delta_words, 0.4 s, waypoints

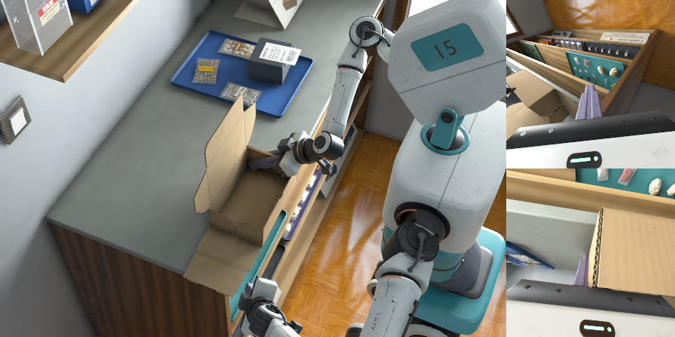R -9 1434 1206, -72 62 32, -41 -1 -91, 9. L -21 1490 840, -14 69 71, -31 65 -69, 0. Base. Camera 2309, -1 77 64, 100 1 0

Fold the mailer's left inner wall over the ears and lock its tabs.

R down 6 away 2 tipaway 1 tipleft 1 close 9 L left 11 up 36 away 10 tipaway 0 B500500500
